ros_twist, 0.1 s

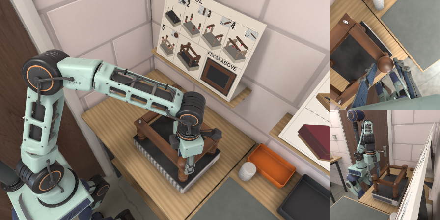R 406 -284 215, 0 -2 -100, -45 -89 1, 59. Base. Camera 130 -486 924, 42 46 -79, 73 -68 -1

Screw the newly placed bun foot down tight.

twist: {linear: {x: 0.002, y: -0.003, z: -0.010}, angular: {x: -0.02, y: -0.01, z: 2.22}}
gripper: {position: 0.065}
cmd_vel: {linear: {x: 0.000, y: 0.000}, angular: {z: 0.00}}
